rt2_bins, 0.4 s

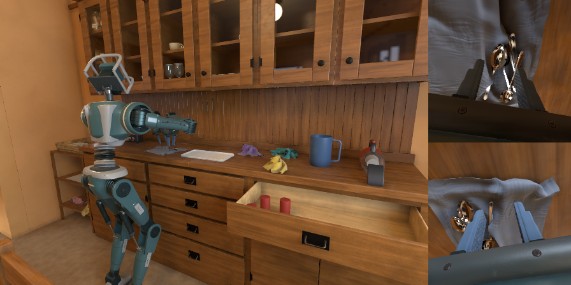R 456 -41 251, 0 13 -99, -100 -1 -1, 42. L 495 87 259, 22 -6 -97, 95 -24 22, 44. Base. Camera -770 -1289 599, 80 56 -20, 57 -82 -3

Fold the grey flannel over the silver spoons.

0 126 129 108 130 128 128 186 130 125 113 129 124 125 154 128 128 128
